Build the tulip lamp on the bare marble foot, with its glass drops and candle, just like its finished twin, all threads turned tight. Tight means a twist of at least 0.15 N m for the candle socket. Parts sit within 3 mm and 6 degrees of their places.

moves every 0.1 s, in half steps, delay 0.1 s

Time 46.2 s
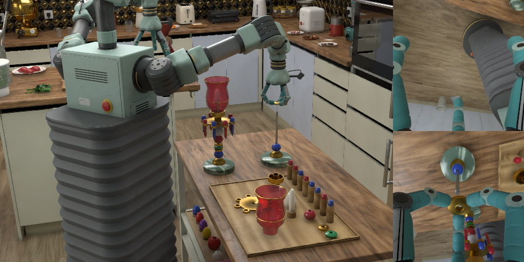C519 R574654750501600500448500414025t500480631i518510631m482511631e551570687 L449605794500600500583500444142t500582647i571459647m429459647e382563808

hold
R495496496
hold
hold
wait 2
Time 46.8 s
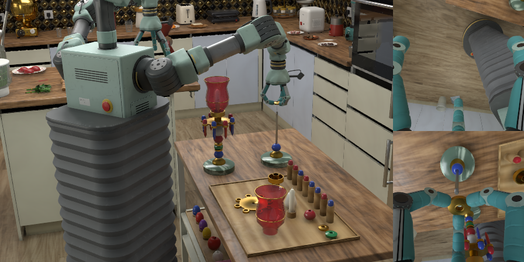C519 R574654750501600500448500414025t500480631i518510631m482511631e551570687 L449605794500600500583500444142t500582647i571459647m429459647e382563808

L496500498
R496496498e498510508 L496504498e504508500
Re497512507 L496512498e504516500
Re495516506 L496518498e504524500
R496494498e495518506 L496524498e504528500
Rt500505498i490496495m508495495e493520505 L496528498e504534500
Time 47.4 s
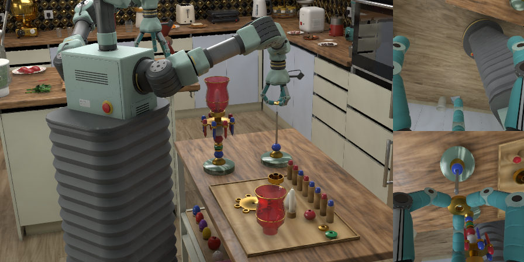C519 R574654750500600500448500414025t500480631i518510631m482511631e550571686 L449607794500600500583500444142t500582647i571459647m429459647e382565808

Re493522505 L496536498e504538500
Re490526506 L496542498e504546500
Re490528506 L496546498e503550499
Re488530506 L498548499e504552500
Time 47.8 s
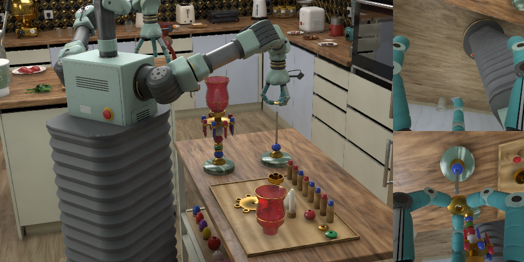C519 R574654750501600500448500414025t500480632i518511631m482510631e549574686 L449613794500600500583500444142t500582647i571459647m429459647e382571808

Re488532507 L498550499e504554500
Re488532507 L498552499e504556500
Re487534509 L496554498e504558502
Re487534509 L496554498e502558501
